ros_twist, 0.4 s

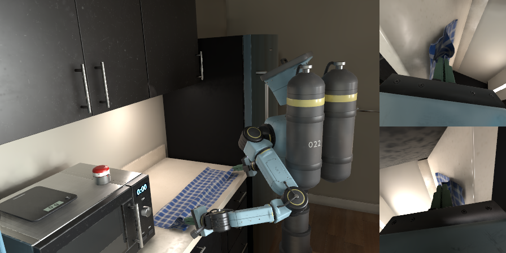R 396 147 948, 74 60 -31, -23 -21 -95, 2. L -23 574 946, 83 41 -37, 35 14 93, 2. Camera -1141 861 1678, 93 -27 -26, -30 -95 -7

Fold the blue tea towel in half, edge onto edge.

right_twist: {linear: {x: -0.006, y: -0.004, z: -0.037}, angular: {x: -0.04, y: 0.12, z: 0.00}}
right_gripper: {position: 0.000}
left_twist: {linear: {x: 0.002, y: -0.008, z: -0.037}, angular: {x: -0.09, y: 0.02, z: 0.00}}
left_gripper: {position: 0.000}
